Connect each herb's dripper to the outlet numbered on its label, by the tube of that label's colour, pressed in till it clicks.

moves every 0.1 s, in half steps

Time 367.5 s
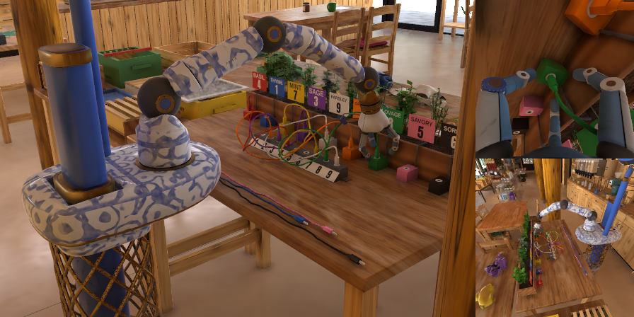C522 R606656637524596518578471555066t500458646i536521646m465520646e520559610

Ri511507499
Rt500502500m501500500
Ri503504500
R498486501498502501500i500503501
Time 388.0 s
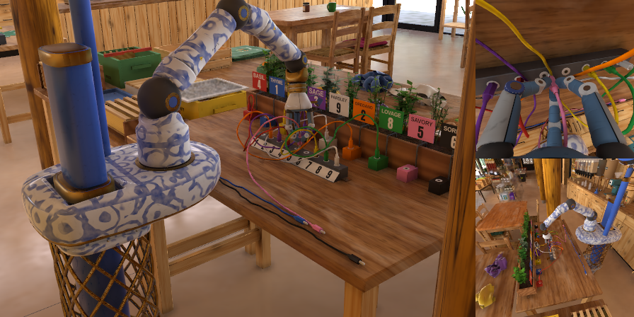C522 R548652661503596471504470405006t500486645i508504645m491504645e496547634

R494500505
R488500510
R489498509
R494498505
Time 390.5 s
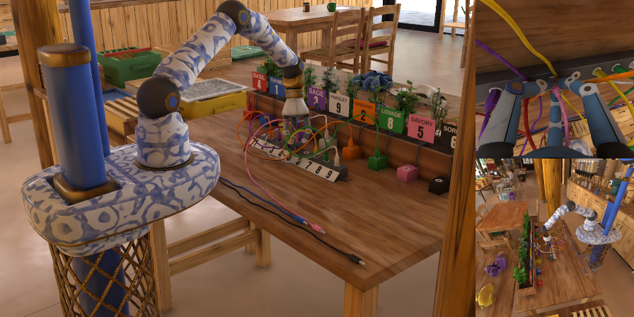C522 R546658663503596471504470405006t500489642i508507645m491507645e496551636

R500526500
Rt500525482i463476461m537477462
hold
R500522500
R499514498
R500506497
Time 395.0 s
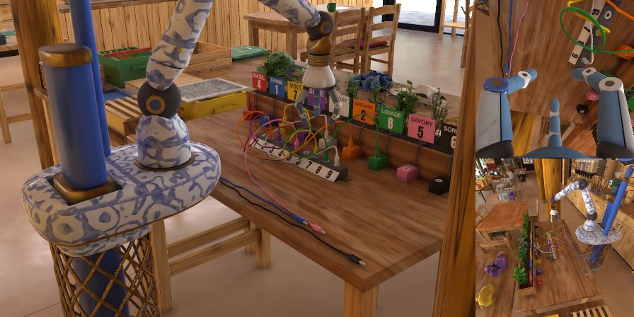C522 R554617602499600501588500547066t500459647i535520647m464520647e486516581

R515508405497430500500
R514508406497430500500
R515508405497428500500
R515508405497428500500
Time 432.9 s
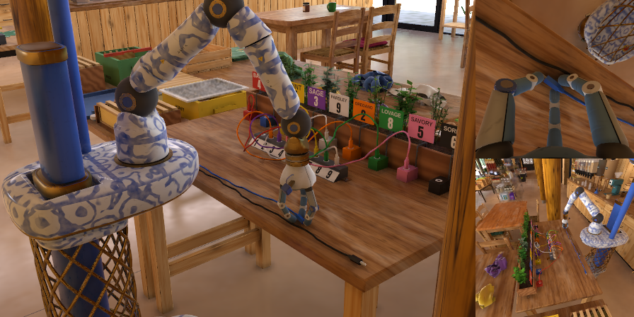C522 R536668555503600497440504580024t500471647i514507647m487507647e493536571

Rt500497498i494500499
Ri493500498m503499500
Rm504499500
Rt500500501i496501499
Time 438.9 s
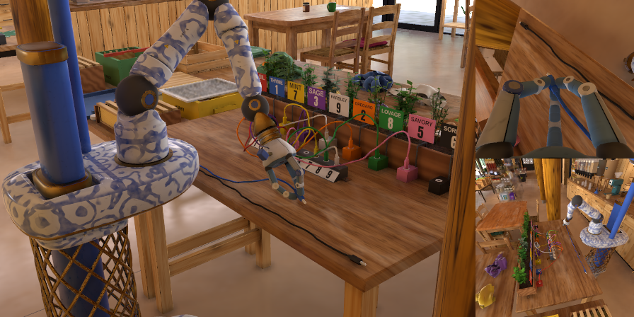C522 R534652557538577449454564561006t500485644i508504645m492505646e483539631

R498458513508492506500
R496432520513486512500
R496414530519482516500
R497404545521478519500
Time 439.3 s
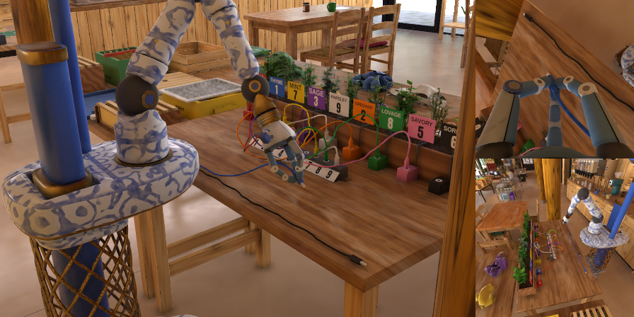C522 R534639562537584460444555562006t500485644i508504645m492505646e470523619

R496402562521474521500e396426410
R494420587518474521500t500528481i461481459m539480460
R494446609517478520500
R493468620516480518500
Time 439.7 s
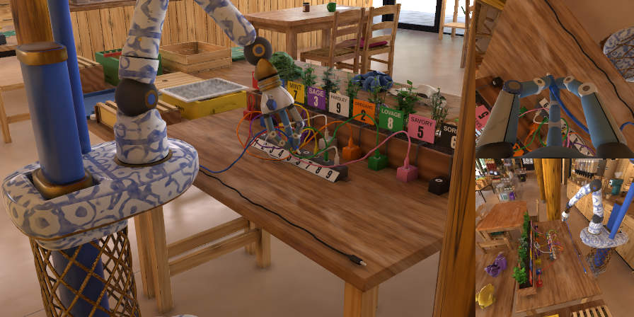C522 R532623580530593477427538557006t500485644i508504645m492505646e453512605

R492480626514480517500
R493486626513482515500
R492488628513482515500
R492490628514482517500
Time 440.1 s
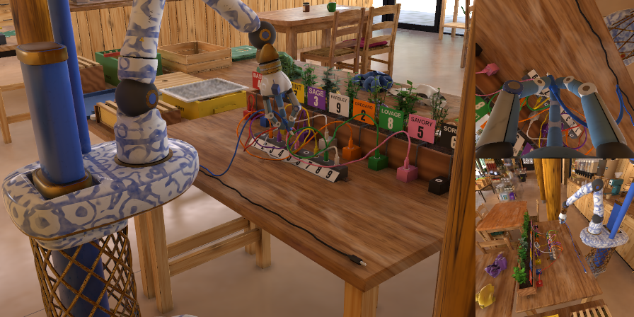C522 R531620606522597489416524549006t500485644i508504645m492505646e451512606

R492490628513482518500
R492488628512482516500e515516545
R491488630512482516500
R492488631512482516500
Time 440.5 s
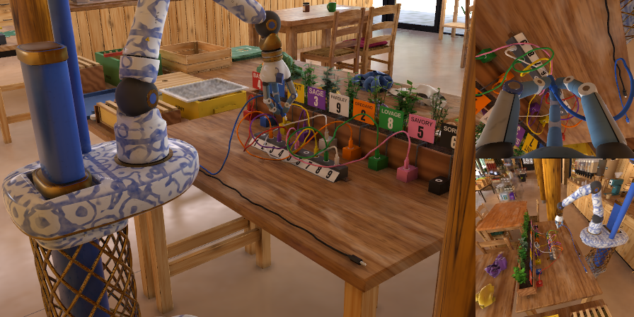C522 R529618629512599498410512541006t500485644i508504645m492505646e454515614

R492490628511482519500
R494490627511482519500
R492490628510482518500t500528482i460481458
R492490628509482519500e534546558
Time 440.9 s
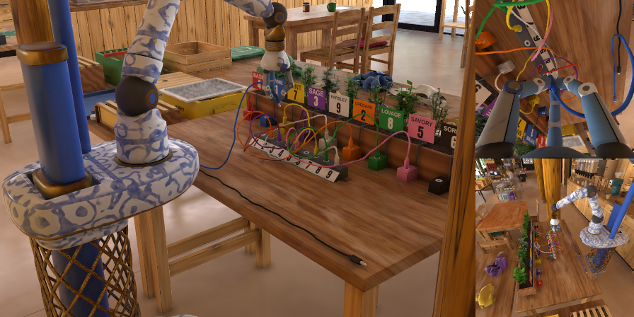C522 R527615659498600506404496527006t500485644i508504645m492505646e460521624

R492492628509482519500e538554562
R492494631509482519500
R492498628509482519500
R490526617507484518500
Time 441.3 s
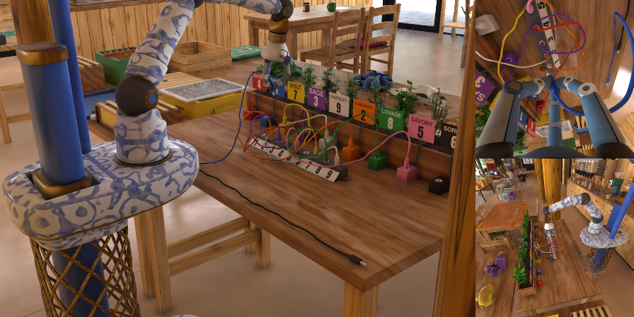C522 R525613686484598509403482514006t500485644i508504645m492505646e469534637

R490560601505488515500
R489594573502492511500
R489614539499496508500
R483616514499498508500e515556529
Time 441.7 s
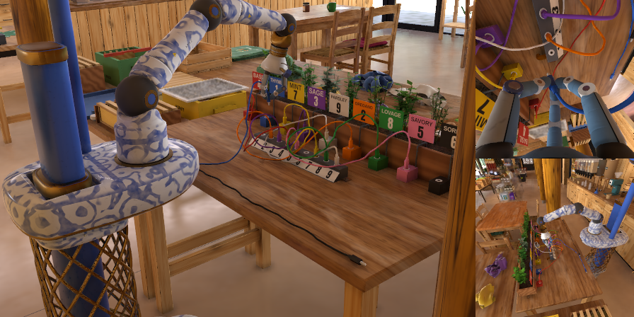C522 R523630702475596508404474507006t500485644i508504645m492505646e477551647

R479602500498498510500
R477578491494498511500
R477554486494498511500i460481457
R485530489495498507500
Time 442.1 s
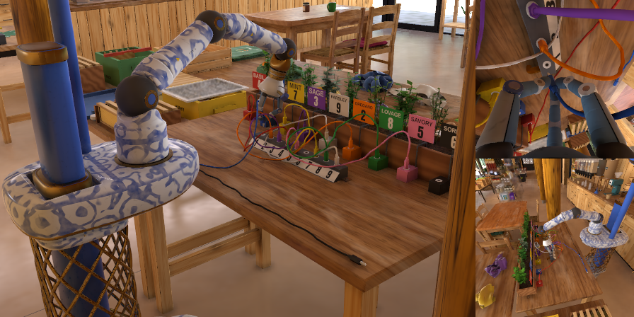C522 R519646701468595504406468507006t500485644i508504645m492505646e479559650

R493512495t500530480i463479461m538478460
hold
R500498500
hold
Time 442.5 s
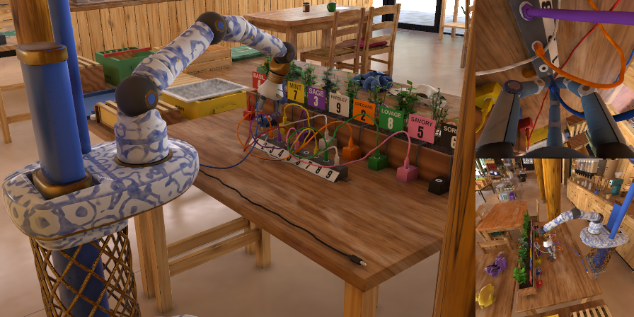C522 R517648700466594503406466507006t500484644i508504645m492504646e480560650

hold
R506506500
R508514501
R507518499
R503516500
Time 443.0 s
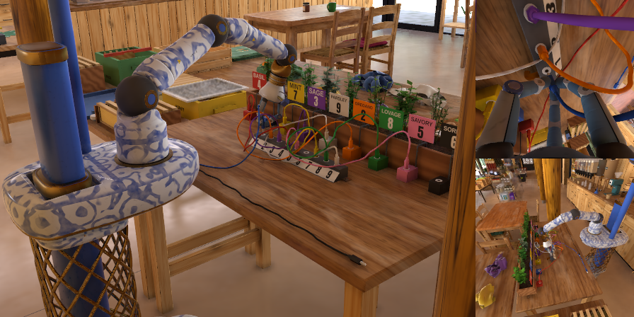C522 R519651700466594503406466507006t500484644i508504645m492504646e481562651

R498510501
R497508503
R497508503
R498508501
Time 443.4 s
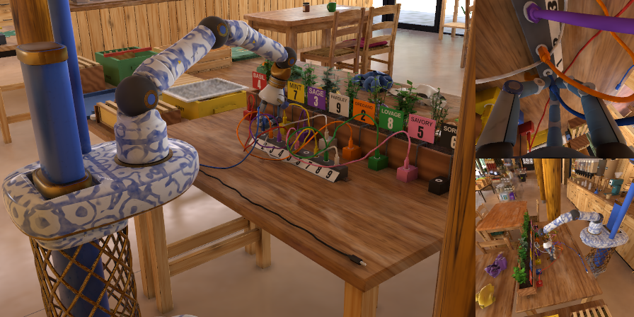C522 R518653700466594503406466507006t500484644i508504645m492504646e481563651

R498508501
R500510500
R500512500
R502512499
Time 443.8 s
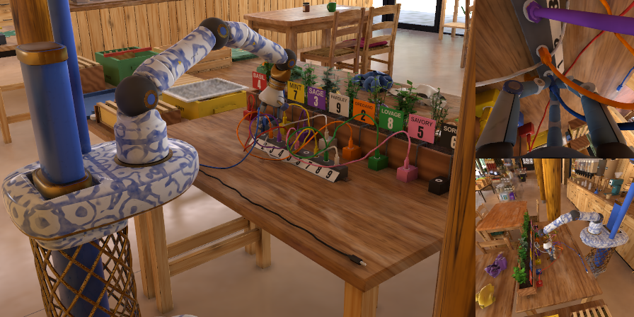C522 R518654700466594503406466507006t500485644i508504645m492505646e481564651

R500510500
R500506500
hold
hold
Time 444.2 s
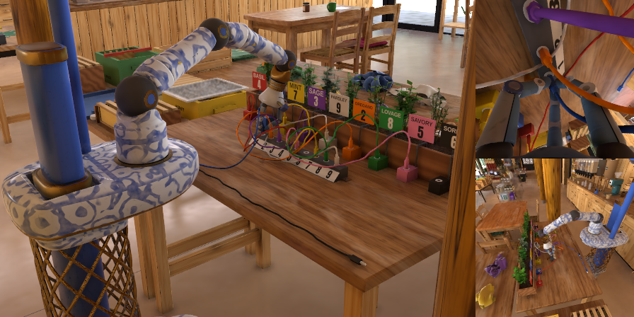C522 R518655700466594503406466507006t500485644i508504645m492505646e481564651

R502510499
R502516499
R503518500
R503522500
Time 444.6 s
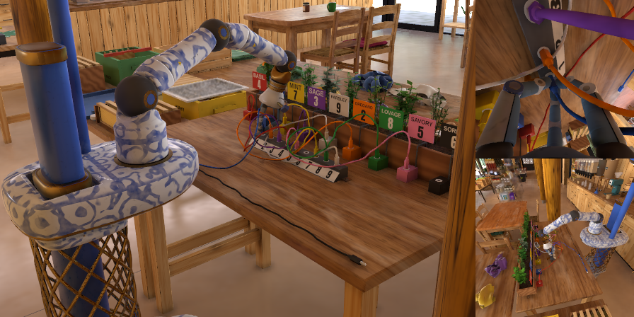C522 R519656700466594503406466506006t500485644i508505645m492505646e482565651

R502526499
R502528499
R502526499
R502530499
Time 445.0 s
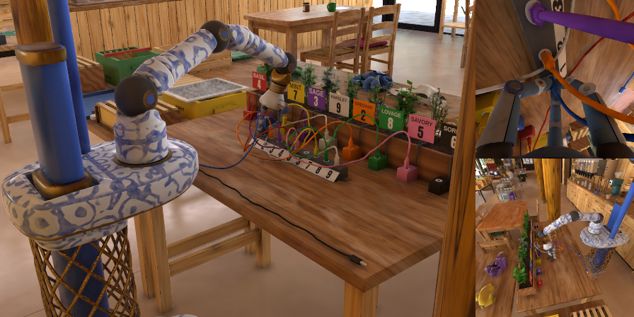C522 R519657700466594503406466506006t500487643i508506645m493507646e482566652

hold
R500526500
hold
hold
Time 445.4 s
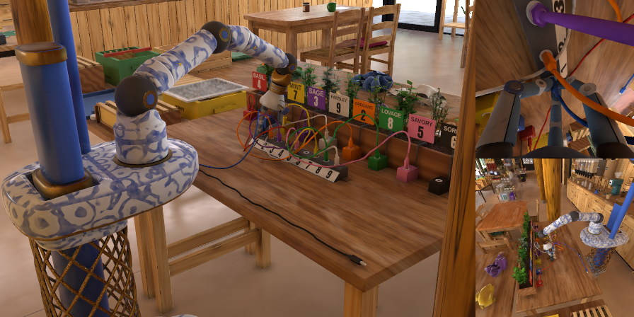C522 R519658700466594503406466506006t500488642i508507646m493508646e482567652

R499516498t500525483
R497508500
R497500500
R497492500
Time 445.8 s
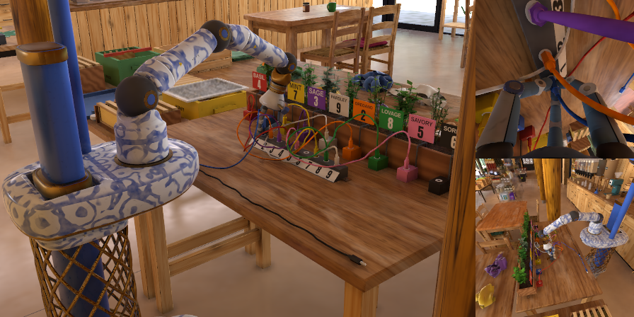C522 R519657700466594503406466507006t500487643i509505646m493506646e482566651

R497492500
R497494500
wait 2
Rt500524485i466481467m533479466
Rt500505495i486493487m513491487
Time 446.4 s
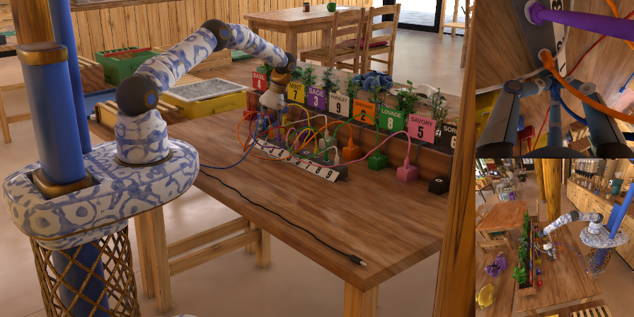C522 R519657700466594503406466507006t500486643i509505646m492506646e482565651

Rt500482503i515509500m484508500
Rt500475503i526516501m473515501
Rt500473504i530519502m469518502
Rt500486501i519512501m480511501
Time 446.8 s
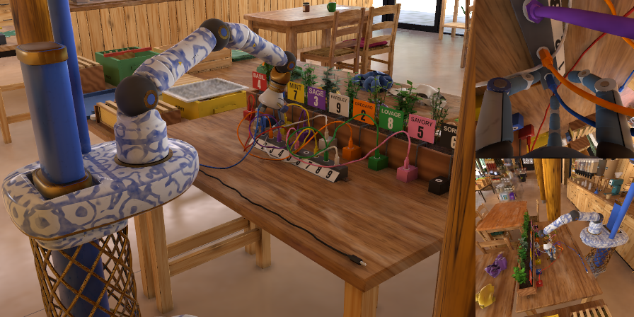C522 R518656700466594503406466507060t500462646i533519646m467519647e482565651

Rt500491501i507504500m493504500
Rt500499500
Rt500501500
Ri499499500
R504486499
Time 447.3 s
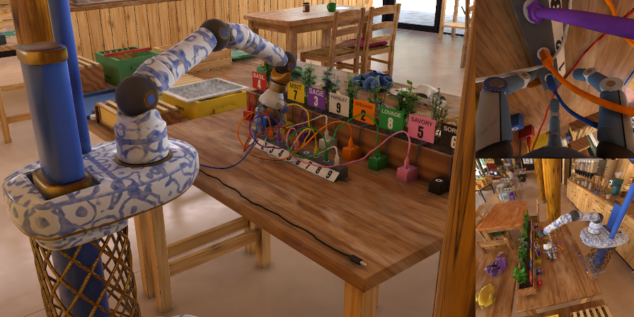C522 R518656700466594503406466507066t500459647i536520646m464520647e482565651

R509464498499500496500e491484502
R523438499498500489500e485470497
R541420499497500479500e483462493
R556402497498500473500e481458490
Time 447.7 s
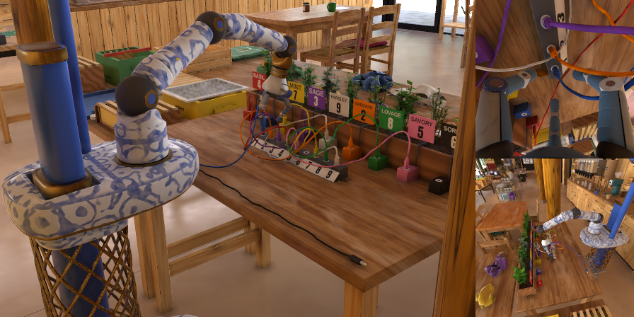C522 R525643700477597501403477507066t500459647i535520646m464520647e479559651

R557388496499500472500e480456489
R531382497497514476500
R489390496497536484500
R453412498498556491500
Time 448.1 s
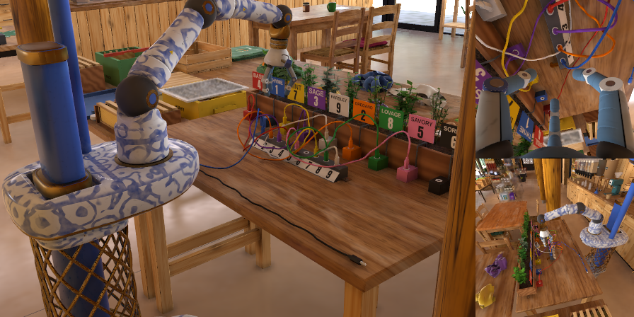C522 R529619699492600503403492524066t500459647i535520646m464520647e473548648

R435440498497566497500
R429466498497570497500
R429484498497570500500e427456495
R428492499497570500500e428466496
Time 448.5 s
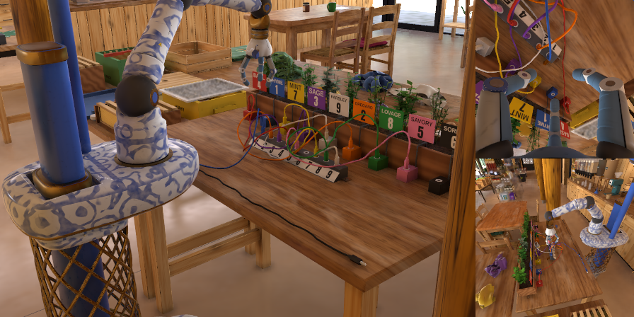C522 R514613699496600505428493569066t500459647i535520646m464520647e457535645

R431500499497570500500e435474495
R432504498497570500500e438478493
R432506498497570500500e439482494
R431508499497570500500
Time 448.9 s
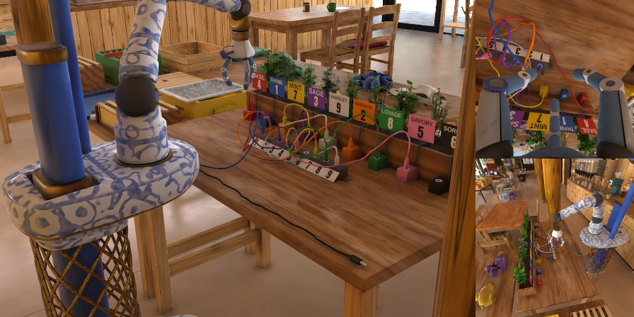C522 R500614699499600505471495595066t500459647i535520646m464520647e443529644

R432508498497570500500
R433508500497570500500
R433506500497570503500
R433508500497570503500e443500499
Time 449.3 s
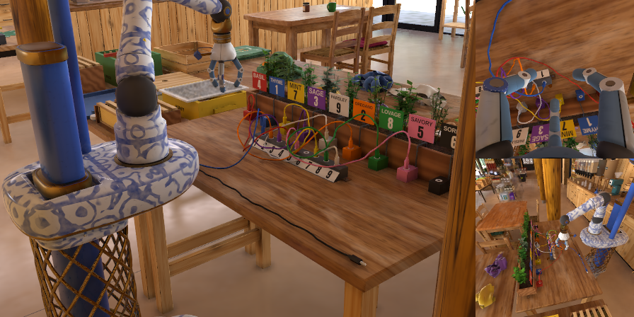C522 R487615699501600504515496599066t500459647i535520646m464520647e432527642

R435508498498570501500
R432508498498570501500
R433506500497570503500
R433508500497570503500e445510498
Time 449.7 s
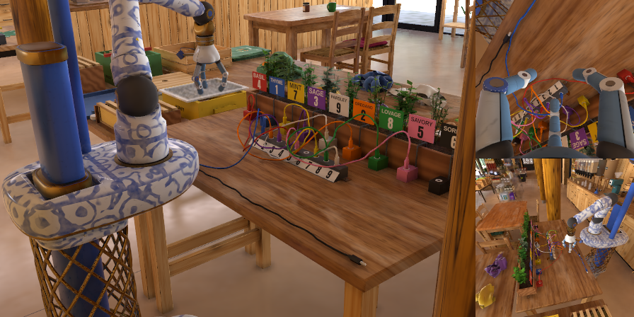C522 R471617699501600501567498574066t500459647i535520646m464520647e420527641

R433508500497570503500
R431508499498572501500
R432508498500572503500
R433508500500570503500
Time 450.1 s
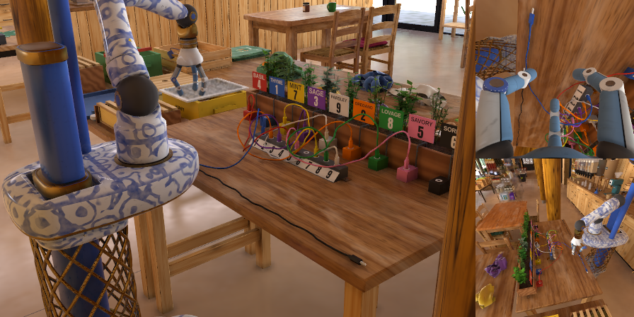C522 R457619699500600500595500531066t500459647i535520646m464520647e409529639

R433508500500570503500e445516492
R433508500500570503500e442520492
R432512498500570503500
R435522498500570503500
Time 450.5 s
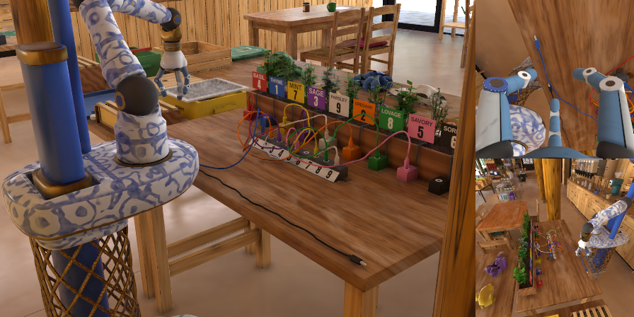C522 R442621698499600500598501480066t500459647i535520646m464520647e397533637

R435538498500570503500
R438566498500568503500e446542502
R443596499503562503500e448556513
R453612498501552502500e456562520
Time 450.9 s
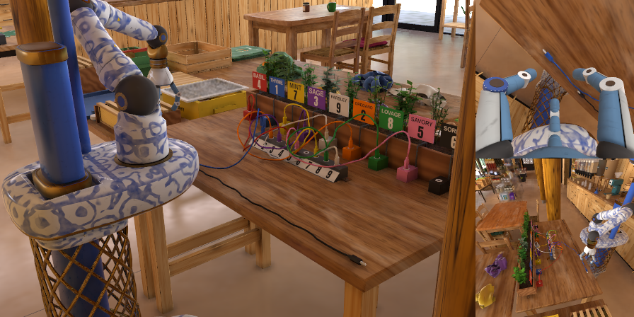C522 R430637698498600502578503438066t500459647i535520646m465520647e386542637

R466610498501542502500e467558523
R475592498501532502500e476550521
R482570497501522502500
R489544499503514500500
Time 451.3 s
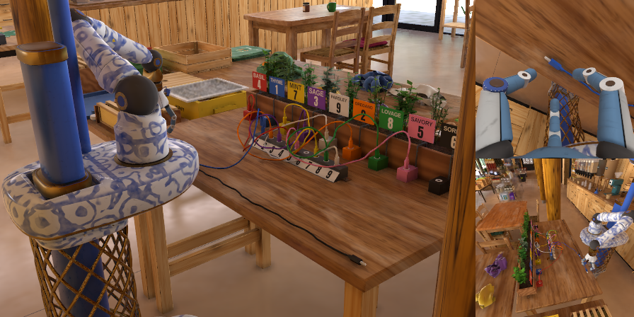C522 R425655698498600502563503423066t500459647i535520646m465520647e380552641

R494520500
R497504500
hold
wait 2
Rt500510500i491495500m509495500
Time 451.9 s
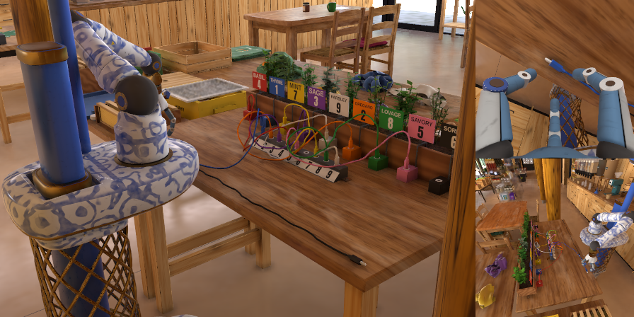C522 R424656698498600503562504422065t500459647i535520646m465520647e380553642

Rt500511500i488493501m512493501
Ri488493501m513493501
Ri487493500m513493500
Rm509495499
